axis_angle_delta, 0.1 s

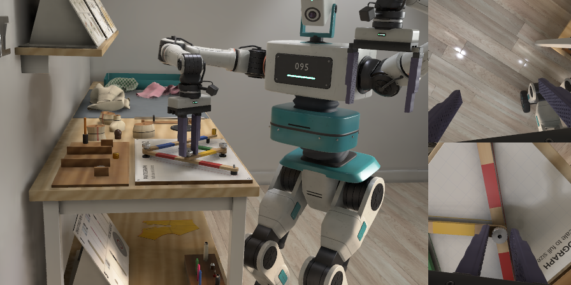R 468 -176 56, 0 0 -100, 99 -12 0, 35. L 426 370 273, 0 0 -100, 0 -100 0, 128. Base. Camera 1542 821 452, -74 -62 -24, -65 76 3

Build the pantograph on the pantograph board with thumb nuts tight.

right rotation: 0.00 0.00 1.00 26.0
base: 0.0 0.0 0.0
